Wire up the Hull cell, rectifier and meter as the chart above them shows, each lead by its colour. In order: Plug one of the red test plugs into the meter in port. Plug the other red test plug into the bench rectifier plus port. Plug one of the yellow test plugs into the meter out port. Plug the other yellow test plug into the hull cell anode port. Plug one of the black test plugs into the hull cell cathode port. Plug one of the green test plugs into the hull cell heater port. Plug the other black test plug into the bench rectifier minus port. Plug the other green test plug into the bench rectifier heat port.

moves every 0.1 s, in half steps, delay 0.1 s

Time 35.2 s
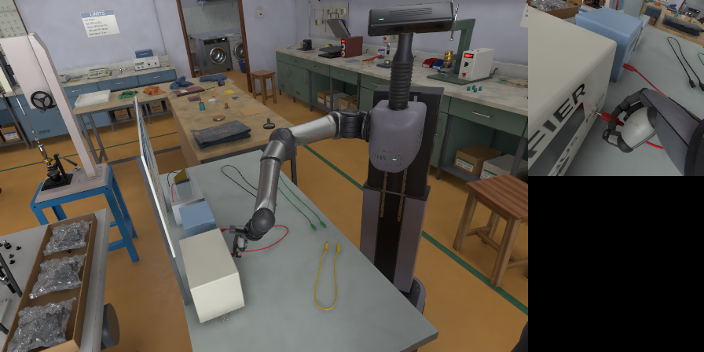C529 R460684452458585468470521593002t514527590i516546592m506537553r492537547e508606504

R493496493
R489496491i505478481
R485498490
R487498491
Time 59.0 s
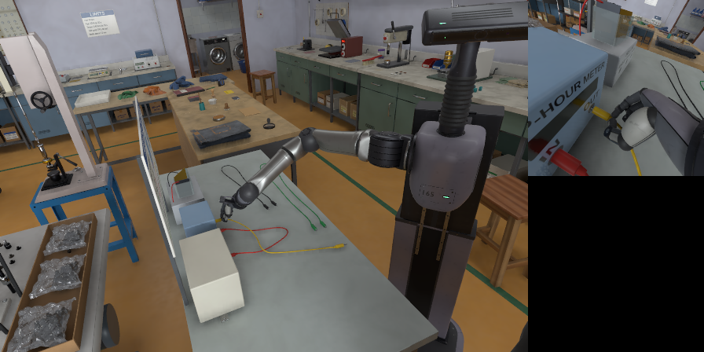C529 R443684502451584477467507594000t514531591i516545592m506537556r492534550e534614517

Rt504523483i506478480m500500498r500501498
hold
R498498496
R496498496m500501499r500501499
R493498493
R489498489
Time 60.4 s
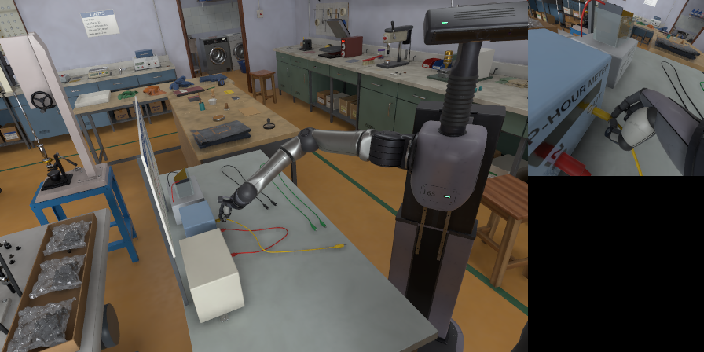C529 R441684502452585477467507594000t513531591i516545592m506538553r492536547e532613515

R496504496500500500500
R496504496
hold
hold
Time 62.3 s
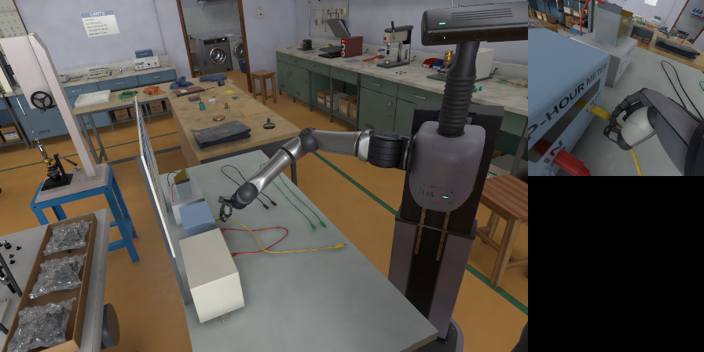C529 R442684502452585477467507594000t515531589i516546590m506537557r492534551e534614517

R540474516t500494501i499505501m500501503
R562468525t500499500i500501500r500500502
R589466534
R606462540
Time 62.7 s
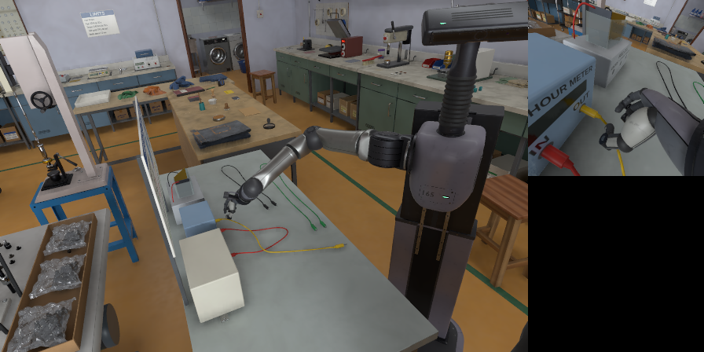C529 R448680504452585477467507594015t514520591i514558592m506537562r492533556e540614523

R610464540
R601468537
R583476529
R562482521
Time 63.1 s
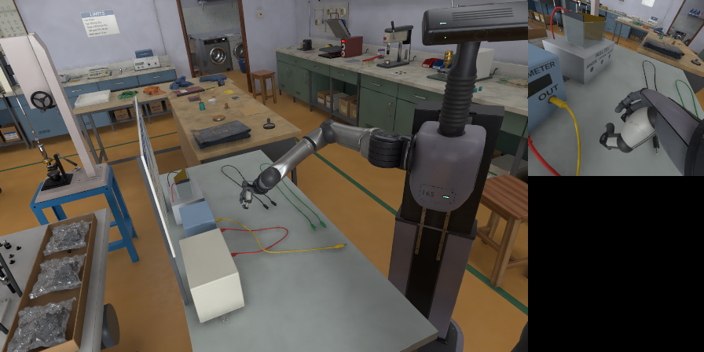C529 R465674511452584477468507594014t514521590i514558592m506537562r492534556e557614534

R539490512
hold
hold
hold
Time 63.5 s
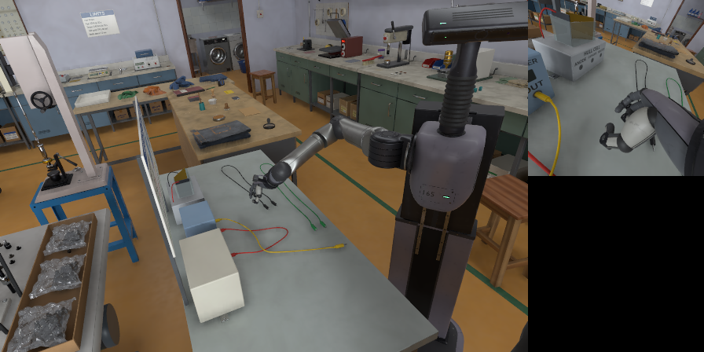C529 R473672514451584477467507594014t514521590i514558592m506537562r492534556e565612537

hold
B499498500
B496492500
B491482500
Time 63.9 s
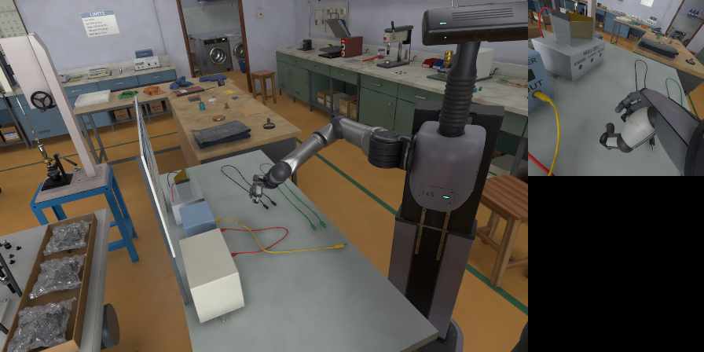C529 R473672514452585477467507594014t514521590i514558592m506537562r492534556e565612538

B486472500
B482463500
B478455500
B475448500
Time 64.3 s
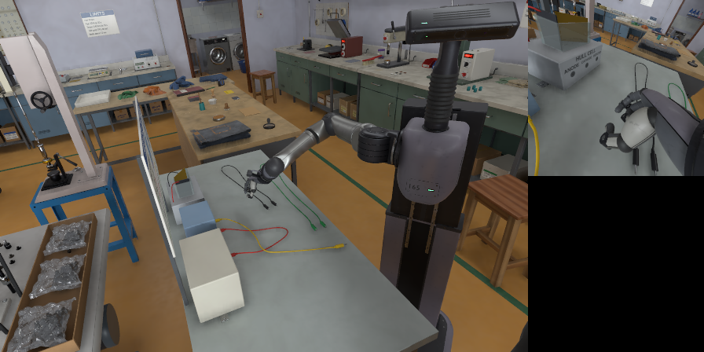C529 R466672526452585477468507594014t514521590i514558592m506537562r492534556e559612548

B473443500
B471440500
B470438500
B470437500
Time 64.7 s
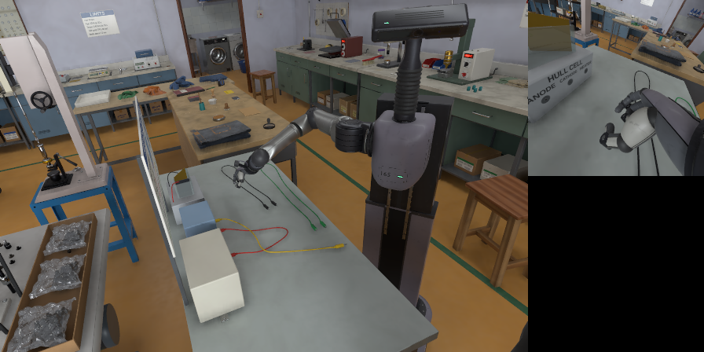C529 R452672549452585477467507594014t514521590i514558592m506537562r492534556e546612570

B470438500
B471441500
B473445500
B477450500
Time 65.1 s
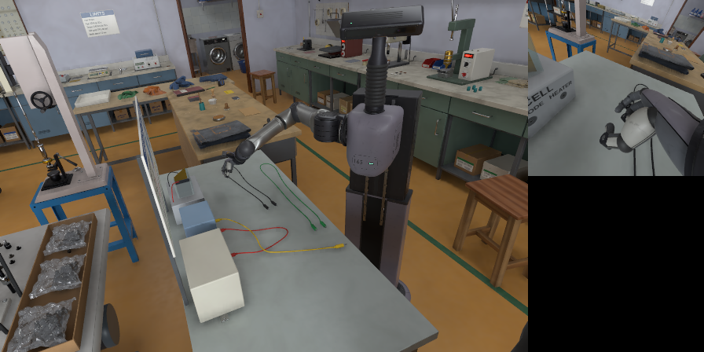C529 R437672574452585477467507594014t514521590i514558592m506537562r492534556e531612594

B480457500
B484466500
B488475500
B492485500
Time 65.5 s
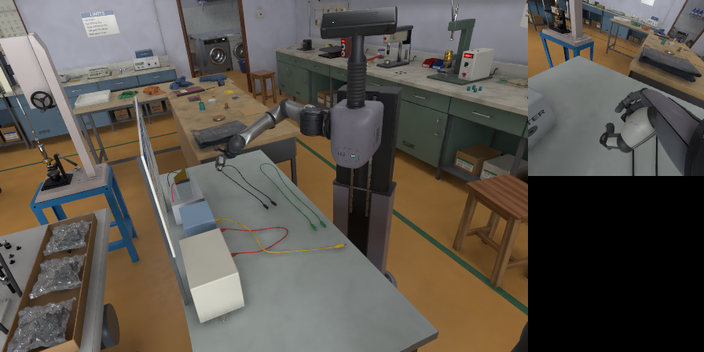C529 R428672590452585477467507594014t514521590i514558592m506537562r492534556e521612612

hold
hold
hold
hold
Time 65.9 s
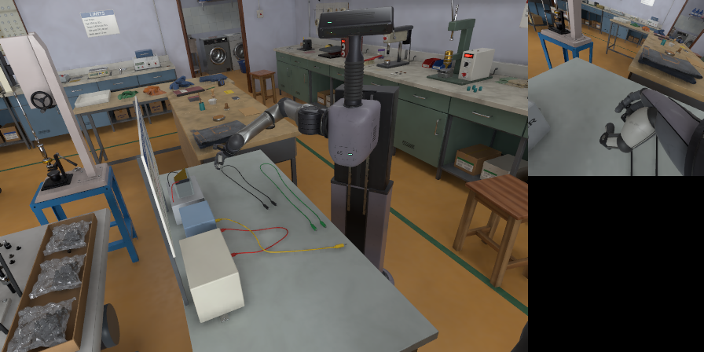C529 R427672592452585477467507594014t514521590i514558592m506537562r492534556e519612615

hold
hold
hold
R505498492500498500500
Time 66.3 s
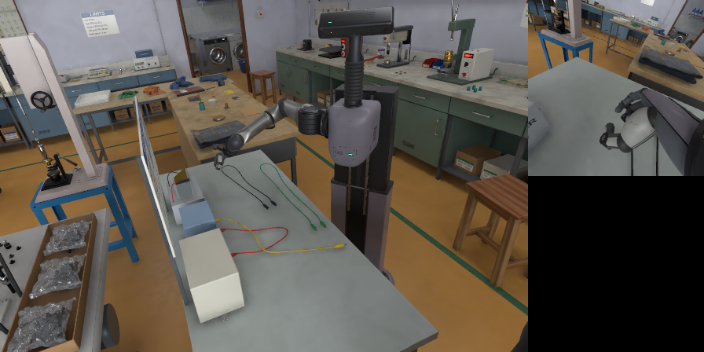C529 R426672592452585477467507594014t514521590i514558592m506537562r492534556e518612615

R519498476500484500500
R537500454500466500500
R560500426502448500500e541470512
R575500405502436502500
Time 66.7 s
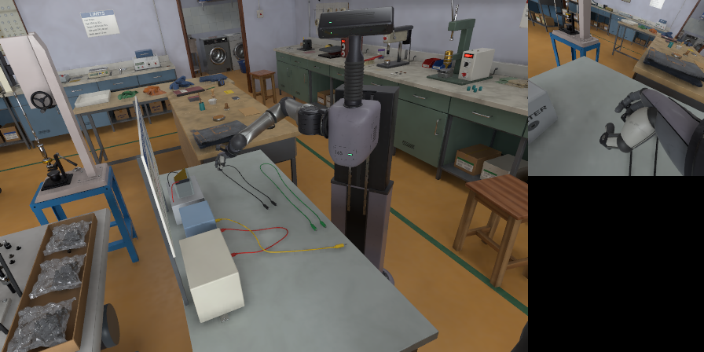C529 R430672588454585472457507590014t514521590i514558592m506537562r492534556e520612616

R576500394500430502500
R570502391500426502500
R554502395500426500500
R539504400500424500500
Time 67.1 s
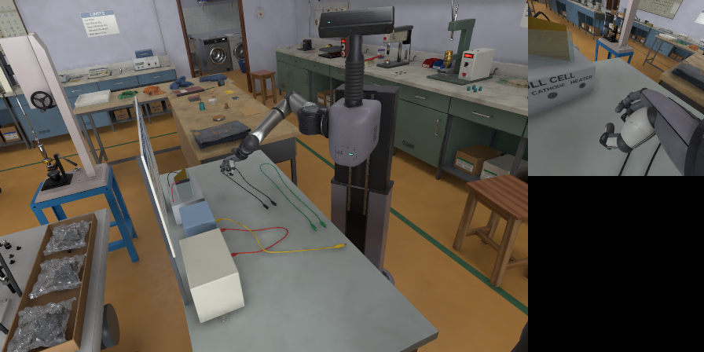C529 R442673570467584457426505567014t514521590i514558592m506537562r492534556e527606618

R525502400500424500500
R519504399498426502500
R520502393498426502500
R525504384498426502500
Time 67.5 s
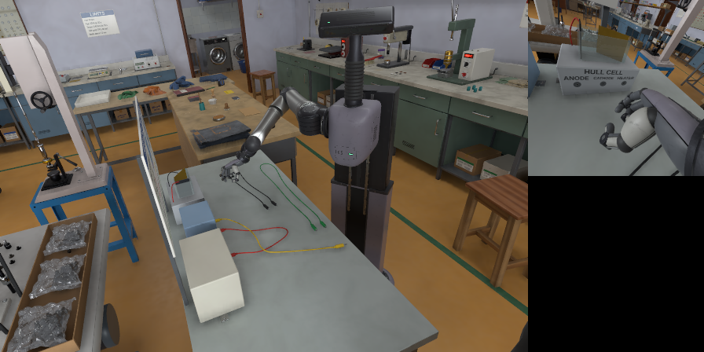C529 R447673554487584448405505530014t514521590i514558592m506537562r492534556e523600617

R530504370500426500500
R538506357500426500500
R547506342500426500500
R561506328498426500500
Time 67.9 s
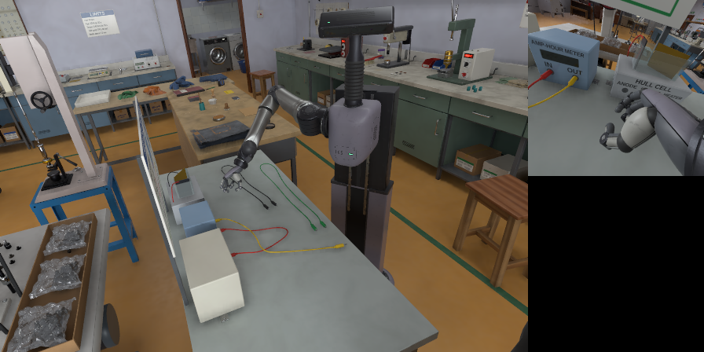C529 R453674533510584447401504488014t514521590i514558592m506537562r492534556e509596611

R582506314498426502500
R603506306496426502500
R629508307496426500500
R651508315498426500500
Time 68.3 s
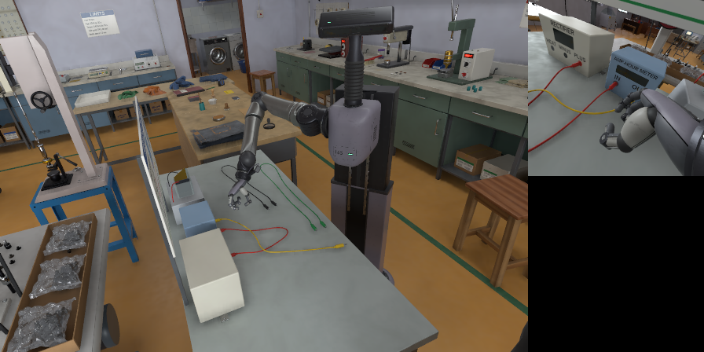C529 R467675503530584455415503448014t514521590i514558592m506537562r492534556e491598598

R675508332498426500500
R693508354498426500500
R706508383498426500500
R709508410496426500500
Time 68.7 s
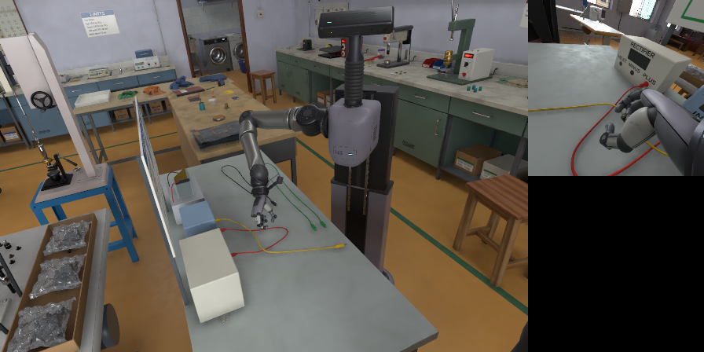C529 R495677476546584471443503418014t514521590i514558592m506537562r492534556e476612580

R699510431496426500500e480572369
R681514445498426500500e490564370
R650516450498426498500
R620518453498428498500
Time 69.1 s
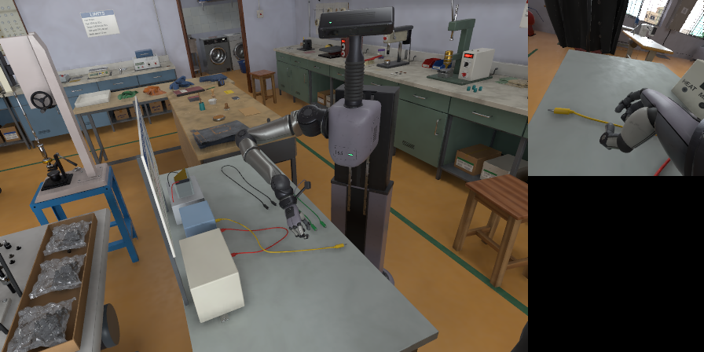C529 R527679465555583491482502402014t514521590i514558592m506537562r492534556e472624558

R585518457498436498500
R558520464498448500500
R533514477498466500500
hold
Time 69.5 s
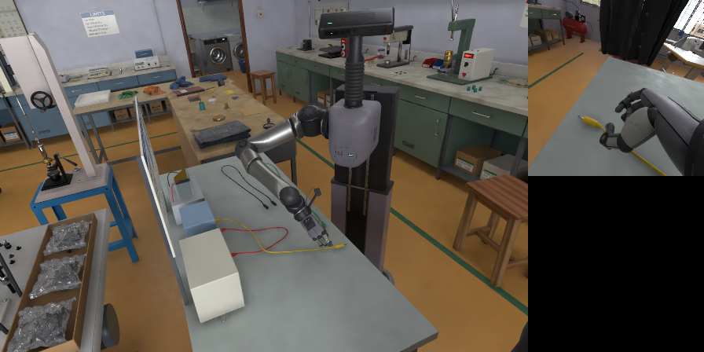C529 R541683458555583511517501402014t514521590i514558592m506537562r492534556e473627538

hold
hold
hold
hold
R516520504
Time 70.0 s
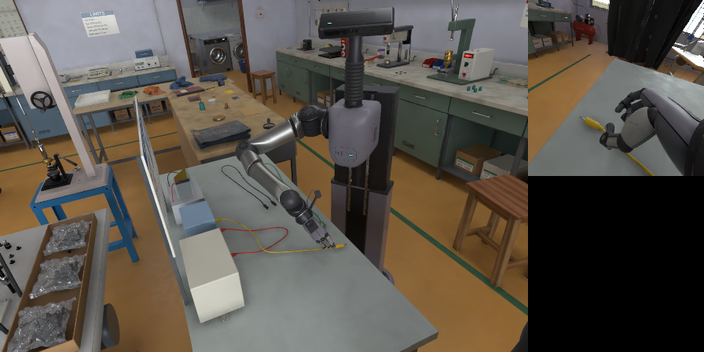C529 R542683458555583513522500402014t514521590i514558592m506537562r492534556e473628535

R529538509
R539552512e515534492
R535550512498500502500
R527536509
